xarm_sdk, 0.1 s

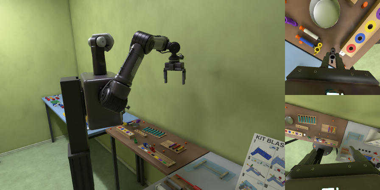R 504 1 487, 0 0 -100, 57 -82 0, 110. L 264 561 52, 0 0 -100, -70 -72 0, 19. Base. Camera -94 -1100 741, 32 91 -26, 94 -34 -5
right.set_servo_cartesian([503.7, 0.8, 486.6, -179.9, 0.0, 34.9])
right.set_gripper_position(850)
left.set_servo_cartesian([264.3, 561.1, 52.3, -179.9, -0.3, -44.2])
left.set_gripper_position(146)
base.move(0.0, 0.0, 0.0)

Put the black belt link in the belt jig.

right.set_servo_cartesian([503.0, 0.5, 486.9, -179.9, -0.1, 34.9])
left.set_servo_cartesian([269.5, 531.7, 80.3, -180.0, -0.3, -31.7])
left.set_gripper_position(85)
